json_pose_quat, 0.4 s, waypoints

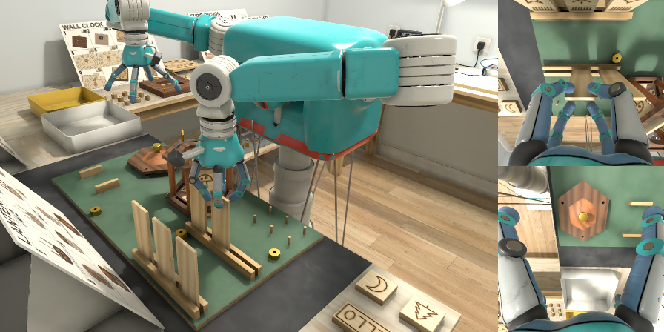R 364 -241 207, -1 0 -100, 72 -69 -1, 126, tips 0 -94 108, 94 0 109, 0 92 111, -94 0 109. L 467 206 143, -1 0 -100, 72 -70 -1, 30, tips 0 22 123, 22 0 123, 0 -22 123, -22 0 123. Base. Camera 836 662 524, -61 -63 -48, -73 68 2
{"right": {"position": [0.364, -0.241, 0.207], "rotation": [0.001, -0.919, -0.393, 0.006], "gripper": 0.126, "thumb": [0.000, -0.094, 0.108], "index": [0.094, 0.000, 0.109], "middle": [0.000, 0.092, 0.111], "ring": [-0.094, 0.000, 0.109]}, "left": {"position": [0.467, 0.206, 0.143], "rotation": [0.003, -0.921, -0.389, 0.004], "gripper": 0.030, "thumb": [0.000, 0.022, 0.123], "index": [0.022, 0.000, 0.123], "middle": [0.000, -0.022, 0.123], "ring": [-0.022, 0.000, 0.123]}, "base": [0.000, 0.000, 0.000]}

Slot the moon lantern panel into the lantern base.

{"right": {"index": [0.095, 0.000, 0.109], "middle": [0.000, 0.094, 0.109], "ring": [-0.095, 0.000, 0.109]}, "left": {"rotation": [0.003, -0.921, -0.389, 0.003], "gripper": 0.008, "thumb": [0.000, 0.011, 0.123], "index": [0.010, 0.000, 0.123], "middle": [0.000, -0.010, 0.123], "ring": [-0.011, 0.000, 0.123]}}
